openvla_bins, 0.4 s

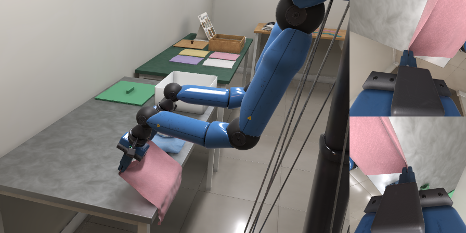R -100 80 1575, -42 78 46, -86 -51 8, 2. L -182 178 1331, -42 78 46, 86 51 -8, 2. Base. Camera 1612, 4 -92 -38

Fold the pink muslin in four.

87 126 142 128 127 132 14 86 126 142 128 126 132 15 128 128 128
